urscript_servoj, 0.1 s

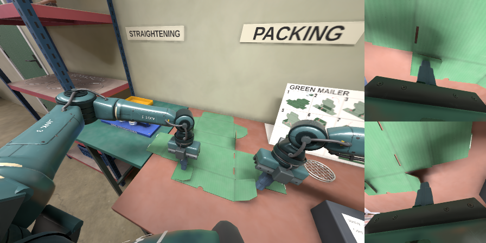R joints 109 46 -118 115 -71 67 -116, 377 -156 57, -14 17 -98, -7 -98 -16, 0. L joints 91 35 -102 107 -84 79 -113, 393 106 21, -14 -5 -99, -6 -100 6, 0. Torso joints 329. Base. Camera 111 25 453, 77 24 -58, 30 -95 0
servoj([1.9012, 0.8090, -2.0533, 2.0153, -1.2476, 1.1752, -2.0252]) # right
rq_move(255) # right
servoj([1.5882, 0.6136, -1.7785, 1.8759, -1.4675, 1.3754, -1.9674]) # left
rq_move(255) # left
set_torso([0.329])
set_base([0.000, 0.000, 0.0000])

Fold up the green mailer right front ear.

servoj([1.8579, 0.8270, -1.9974, 2.0193, -1.1962, 1.0674, -2.0450]) # right
servoj([1.5811, 0.6072, -1.7804, 1.8645, -1.4636, 1.3730, -1.9823]) # left
set_base([0.000, 0.000, 0.0004])
